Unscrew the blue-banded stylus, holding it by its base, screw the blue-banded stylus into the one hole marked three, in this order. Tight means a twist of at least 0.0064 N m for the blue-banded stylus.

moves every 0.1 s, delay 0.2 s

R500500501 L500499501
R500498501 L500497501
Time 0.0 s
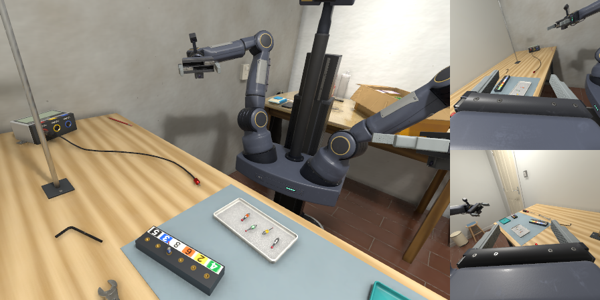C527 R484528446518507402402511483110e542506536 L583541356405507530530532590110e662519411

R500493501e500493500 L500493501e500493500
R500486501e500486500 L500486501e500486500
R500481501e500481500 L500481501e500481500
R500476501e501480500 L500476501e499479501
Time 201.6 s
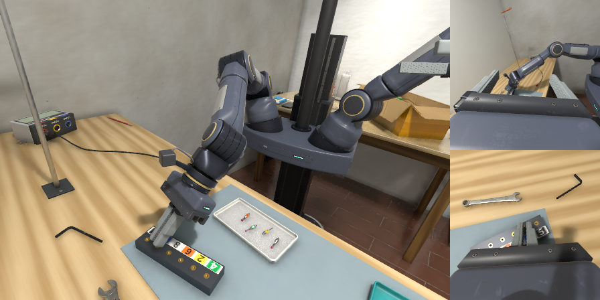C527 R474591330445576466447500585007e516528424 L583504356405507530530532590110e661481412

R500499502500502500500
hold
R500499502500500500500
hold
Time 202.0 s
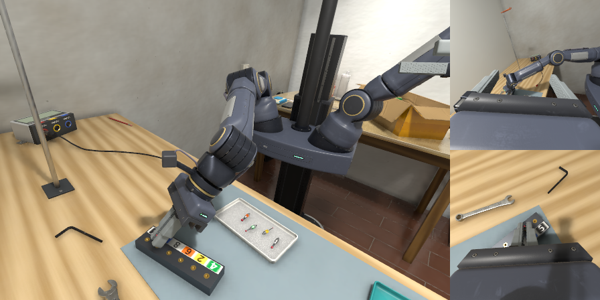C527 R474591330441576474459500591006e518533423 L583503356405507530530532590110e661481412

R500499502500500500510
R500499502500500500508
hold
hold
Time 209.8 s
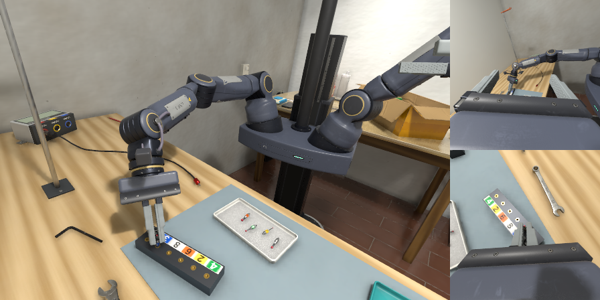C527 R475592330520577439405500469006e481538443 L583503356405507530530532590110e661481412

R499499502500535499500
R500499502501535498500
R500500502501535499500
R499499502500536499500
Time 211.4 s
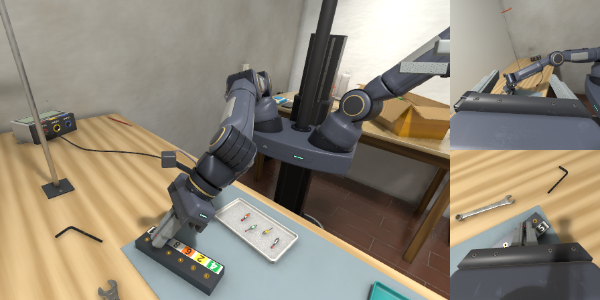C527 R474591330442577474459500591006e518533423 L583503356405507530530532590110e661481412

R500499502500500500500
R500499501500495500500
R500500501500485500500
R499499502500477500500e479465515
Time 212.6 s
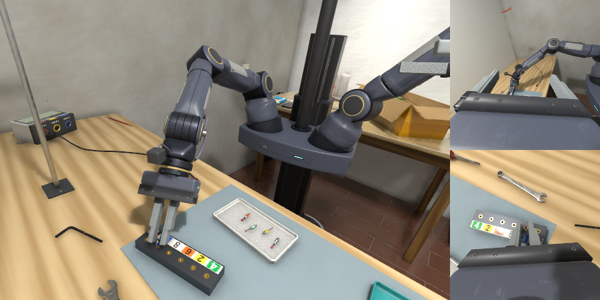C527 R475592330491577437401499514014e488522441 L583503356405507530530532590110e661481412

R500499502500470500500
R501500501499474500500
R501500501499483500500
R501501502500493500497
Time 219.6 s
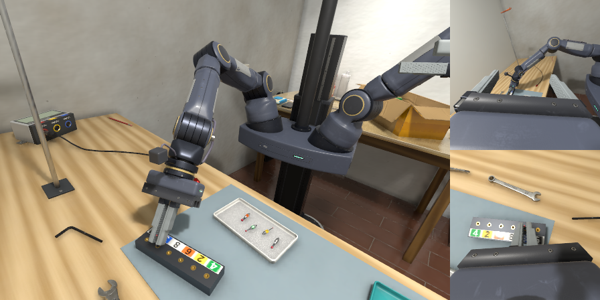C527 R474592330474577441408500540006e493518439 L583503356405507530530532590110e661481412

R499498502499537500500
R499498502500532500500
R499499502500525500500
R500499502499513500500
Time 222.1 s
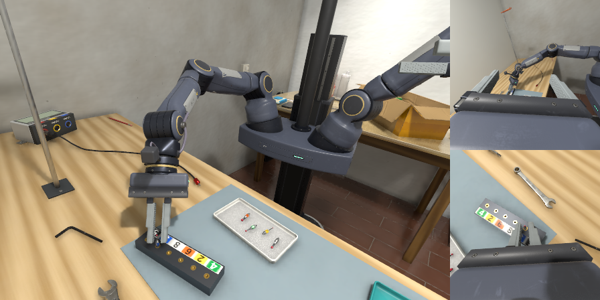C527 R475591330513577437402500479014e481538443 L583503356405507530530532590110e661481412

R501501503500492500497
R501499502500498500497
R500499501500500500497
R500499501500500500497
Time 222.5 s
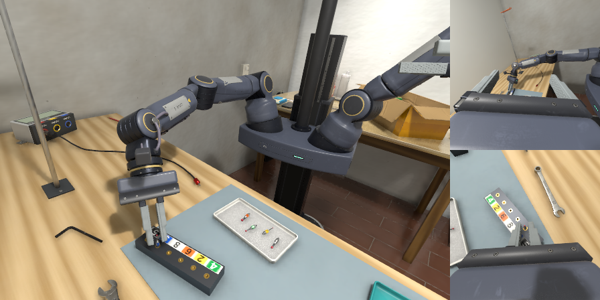C527 R475591330527577442409500458014e485543438 L583503356405507530530532590110e661481412

hold
R500499502500501500497
hold
R500499502500500500497
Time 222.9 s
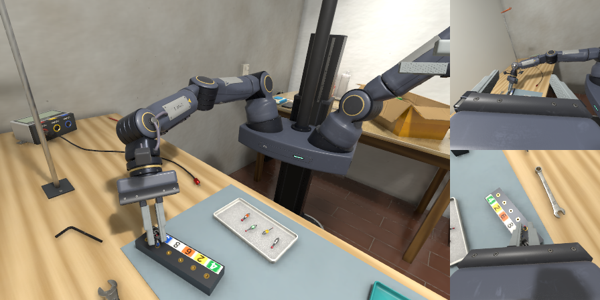C527 R475591330527577442409500458007e486543438 L583503356405507530530532590110e661481412

hold
hold
R500499502500500500506
R500499501500508500500
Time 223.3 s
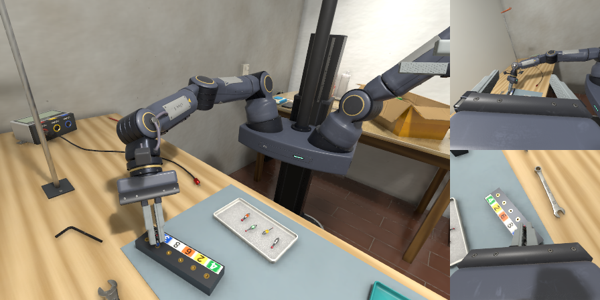C527 R475591330527577442409500458006e486543438 L583503356405507530530532590110e661481412

R500499501500519500500
R499499501499527500500e487470515
R499499502499531500500
R499499502500534499500
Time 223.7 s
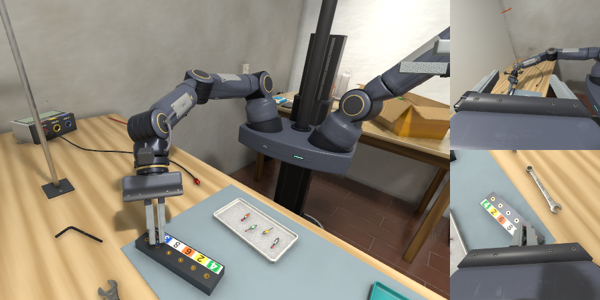C527 R475591330511577437402499482006e481535444 L583503356405507530530532590110e661481412

R500500502501534499500
R500500502501535499500
R499499502500537499500
R499499502500538499500
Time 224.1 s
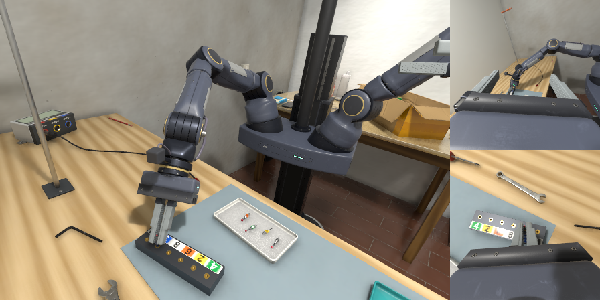C527 R474592330482576438404499526006e487522441 L583503356405507530530532590110e661481412

R499499502500539500500
R499498502500537500500
R499498502499532500500
R499499502499525500500
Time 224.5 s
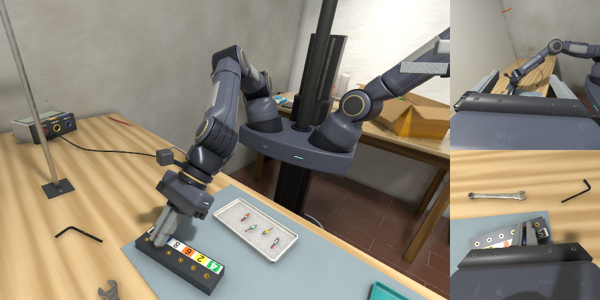C527 R474592330452577458433499575006e507519431 L583504356405507530530532590110e661481412

R499499502499514500500
R500499502500505500500
hold
hold
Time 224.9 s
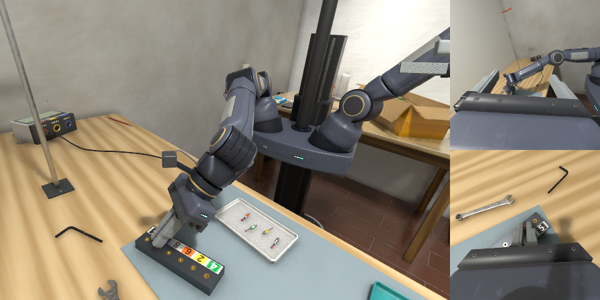C527 R474591330442577473459500591006e518533423 L583503356405507530530532590110e661481412

R500499502500499500510
R500499502500500500508
hold
hold
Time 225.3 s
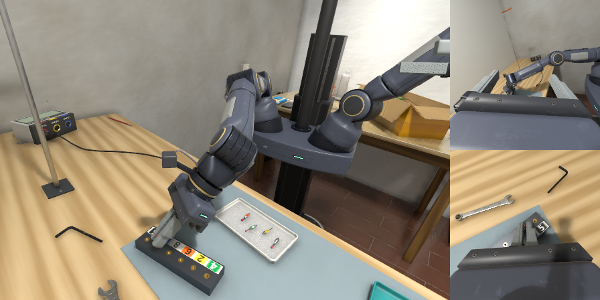C527 R474591330442577473459500591006e518533423 L583503356405507530530532590110e661481412

hold
hold
R499496501499498500540
R499486501499492500540
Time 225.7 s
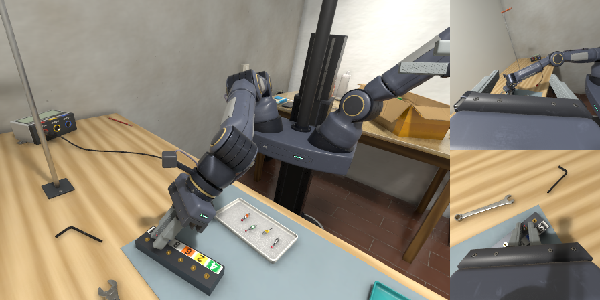C527 R474591330441577474459500591014e518534423 L583503356405507530530532590110e661481412

R499476502500487500540e489464511
R500472503500485500540
R501472503500485500532
R501474504500485500500
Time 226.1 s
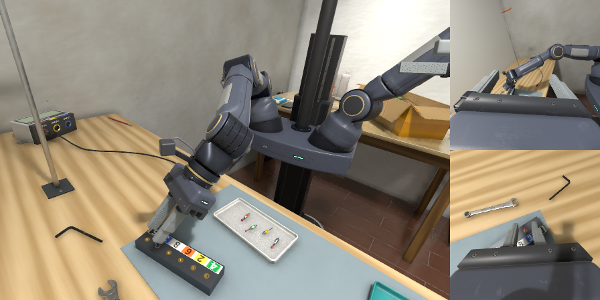C527 R474585330445576466447500585035e515524426 L583503356405507530530532590110e661481412

R502476505500485499500
R501477508500485500500
R502479510500485500500
R503482512500485500500
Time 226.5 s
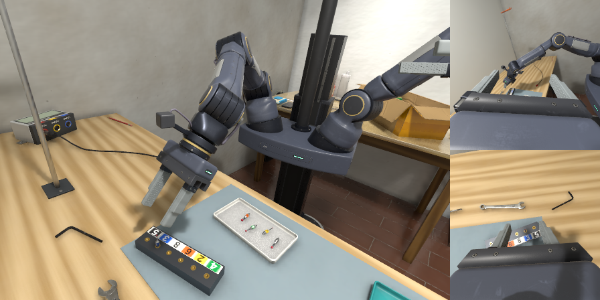C527 R474574332454576454429500571060e509511433 L583504356405507530530532590110e661481412

R503484514500485499500
R504487517500484499500
R505490519500484500500
R506493521500485500500
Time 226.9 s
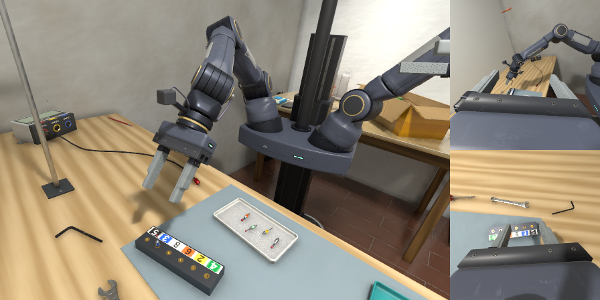C527 R476566338468576444413500550060e499499446 L583503356405507530530532590110e661481412

R506495519500487499500
R503497512500492500500
R501499505
hold
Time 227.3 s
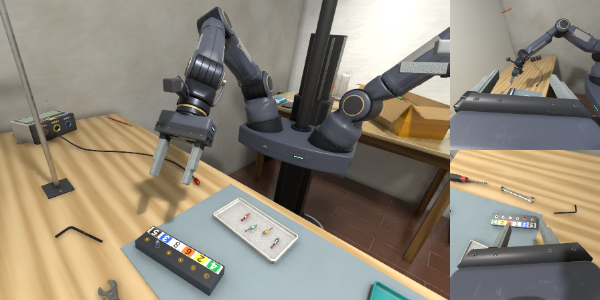C527 R479564344478576439406500534060e493495454 L583503356405507530530532590110e661481412

hold
hold
hold
hold
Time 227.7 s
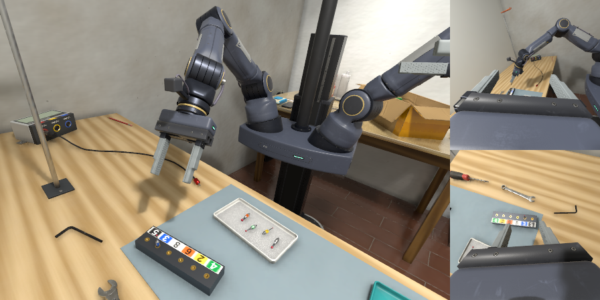C527 R479564345478576439406500533060e493495455 L583503356405507530530532590110e661481412

hold
hold
hold
hold
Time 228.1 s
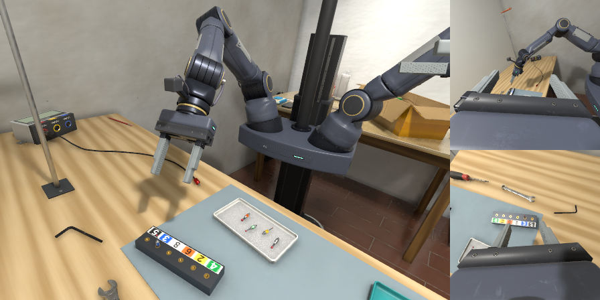C527 R479564345479576439406500533060e493495455 L583503356405507530530532590110e661481412

hold
hold
hold
hold
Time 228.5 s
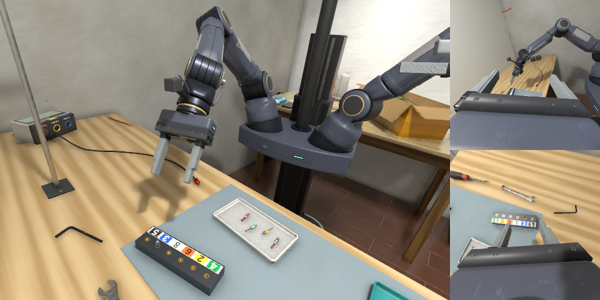C527 R479564345479576439406500533060e493495455 L583503356405507530530532590110e661481412

done
